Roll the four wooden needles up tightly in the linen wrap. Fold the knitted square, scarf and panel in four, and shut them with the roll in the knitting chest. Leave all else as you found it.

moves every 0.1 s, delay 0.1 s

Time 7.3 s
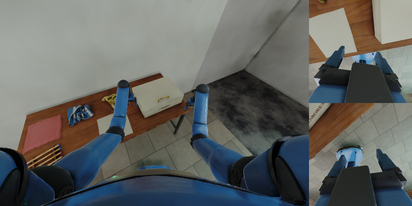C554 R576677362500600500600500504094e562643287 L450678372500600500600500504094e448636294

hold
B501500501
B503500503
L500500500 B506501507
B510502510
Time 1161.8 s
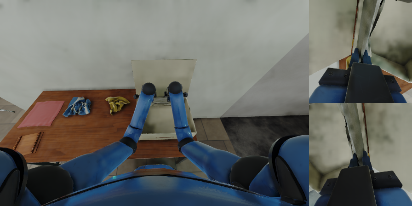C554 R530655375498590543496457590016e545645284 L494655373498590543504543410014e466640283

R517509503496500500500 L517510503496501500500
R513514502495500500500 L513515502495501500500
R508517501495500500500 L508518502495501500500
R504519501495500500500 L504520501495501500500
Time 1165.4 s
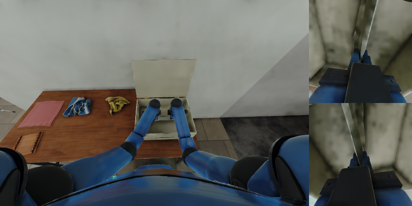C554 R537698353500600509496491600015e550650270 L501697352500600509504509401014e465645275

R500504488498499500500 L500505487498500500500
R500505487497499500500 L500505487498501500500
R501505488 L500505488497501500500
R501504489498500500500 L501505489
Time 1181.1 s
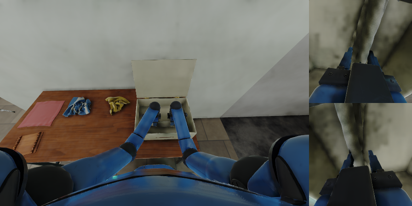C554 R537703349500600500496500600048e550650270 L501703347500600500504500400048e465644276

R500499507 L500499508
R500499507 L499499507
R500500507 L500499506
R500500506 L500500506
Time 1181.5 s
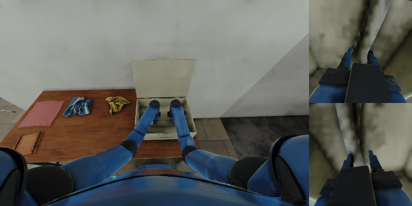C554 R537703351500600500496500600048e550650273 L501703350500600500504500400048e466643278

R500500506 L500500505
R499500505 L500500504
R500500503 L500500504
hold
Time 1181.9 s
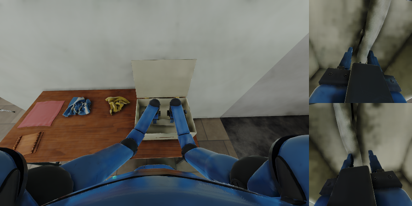C554 R537703354500600500496500600048e549649275 L501703352500600500504500400048e466642280

hold
hold
hold
hold
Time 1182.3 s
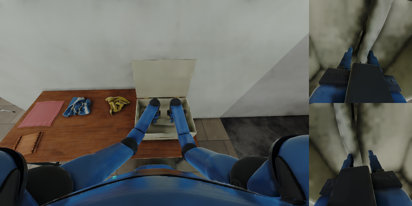C554 R537703354500600500496500600048e549649275 L501703353500600500504500400048e466642281

hold
hold
hold
hold
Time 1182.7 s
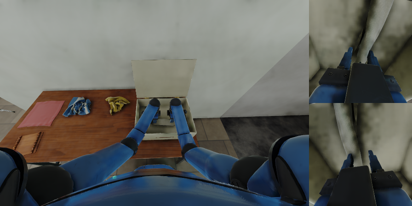C554 R537703354500600500496500600048e549649275 L501703353500600500504500400048e466642281

R499497500 L500497499
R500494500 L500494499
R500490499 L500490499
R502488498 L498488498
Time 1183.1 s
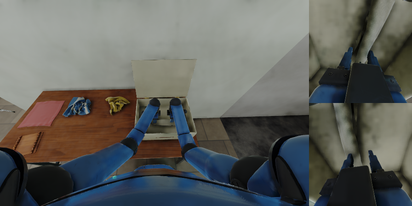C554 R537702354500600500496500600048e549649275 L501702353500600500504500400048e466642281

R506489497 L494489498
R511492496 L489492499
R514495496 L486495499
R515498497 L485498500
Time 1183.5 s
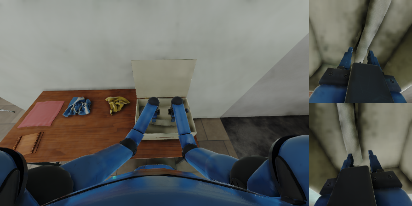C554 R540697353500600500497500600048e551649274 L498697352500600500504500400048e464643279

R515499498 L486499500
R513499498 L487498500
R510498498 L490499500
R507498498 L493499500
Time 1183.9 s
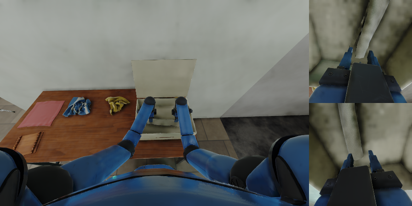C554 R547697352500600500497500600048e552650273 L492696352500600500504500400048e462644278

hold
R501500499
hold
L500500500
R500500500
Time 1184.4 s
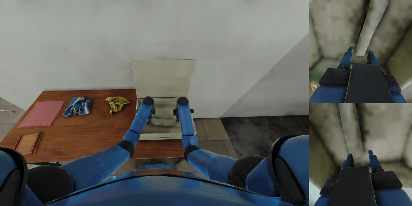C554 R548696352500600500496500600048e552650273 L490696352500600500504500400048e462644278

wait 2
R497500499500500500503 L502500499500501500504
R494501498500501500510 L506501499500501500511
R491501496500502500500 L510501498500502500500
R488501495500503500516 L512501497500503500511
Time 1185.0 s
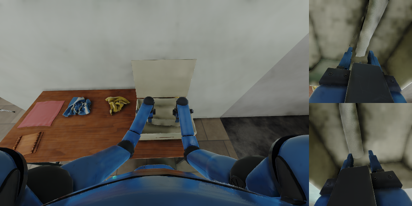C554 R546697351500600500498500600057e552650272 L492697352500600500503500400059e463644278

R486502494500503500500 L514502497500504500500
R485502494500503500507 L515503497500504500507
R486504495500504501500 L515505498501503500500
R488508495500503501500 L512508498501502500500
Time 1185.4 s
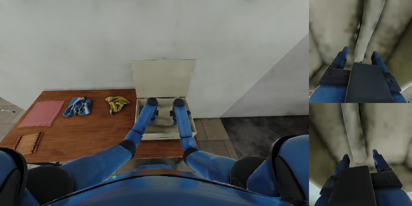C554 R540698349501600500502500600074e550650270 L498698351500600500497500400074e465643278

R492513497500502500500 L507512499500502500500
R497516499 L503515499
R499515499 L501515500
R500513499 L500513499
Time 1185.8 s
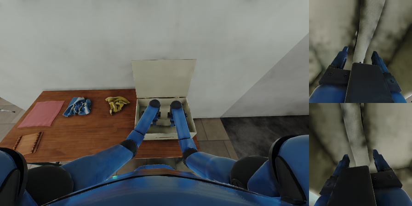C554 R537704348500600500505500600074e550651269 L501704350500600500495500400074e466643279

R500510500 L500510500
R500508500 L499508500
R500506500 L499506500
R500505500 L500506500
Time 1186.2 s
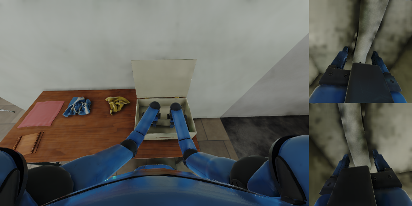C554 R537708348500600500505500600074e550651269 L501708350500600500495500400074e466643279

R500505500 L500505500
R500503500 L500503500
R500502500 L500502499
hold
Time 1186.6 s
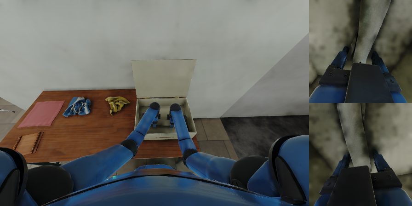C554 R537710348500600500505500600074e550651269 L501710350500600500495500400074e466643279

hold
R500500500500500500494 L500500500500500500494
hold
hold
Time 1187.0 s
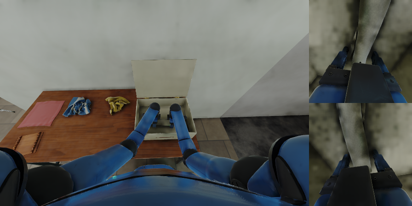C554 R537710348500600500505500600071e550651269 L501710350500600500495500400074e466643279

L500500500
hold
hold
R500500500500500500494 L500500500500500500494
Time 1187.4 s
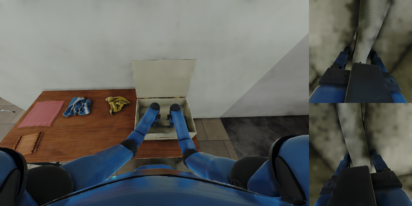C554 R537710348500600500505500600068e550651269 L501711350500600500495500400068e466643279

hold
hold
R500499500500500500495 L500499500500500500495
hold
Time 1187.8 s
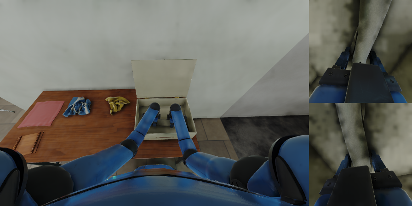C554 R537710348500600500505500600057e550651269 L501711350500600500495500400057e466643279

hold
R500500500500500500495 L500500500500500500495
hold
hold
